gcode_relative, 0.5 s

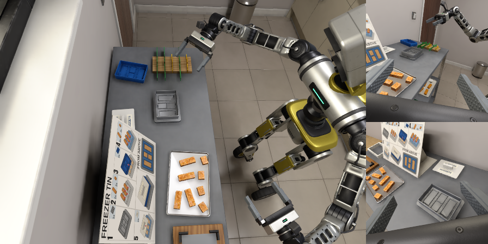R 532 -333 266, 74 48 -48, 55 -84 2, 110. L 452 261 220, 16 -98 -7, -99 -15 -8, 110. Base. Camera 827 335 1028, -21 -44 -87, -95 30 8

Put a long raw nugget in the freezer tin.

T1 G91 G1 X89.7 Y66.2 Z-36.6 A-3.9 B9.5 C-12.7 S38.4
